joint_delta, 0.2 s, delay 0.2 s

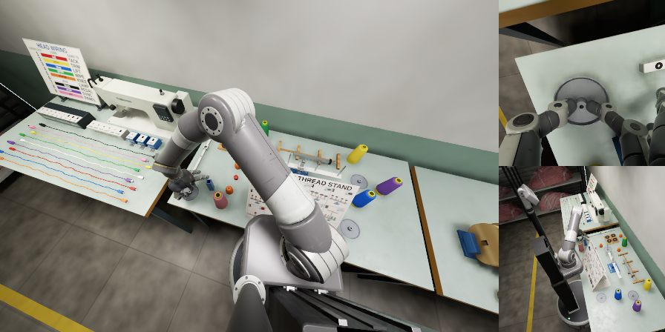R joints -43 53 28 97 -48 46 105, 316 510 746, 0 0 -100, 89 -46 0, 13, tips 0 -20 174, 30 114 166, 0 16 176, -30 115 165. Torso joints 715. Base. Camera 7 163 1568, 51 4 -86, 9 -100 0

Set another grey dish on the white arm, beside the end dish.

R538440533520512551457487t500512496i500492506m500481492r500487509 T499 B500500500
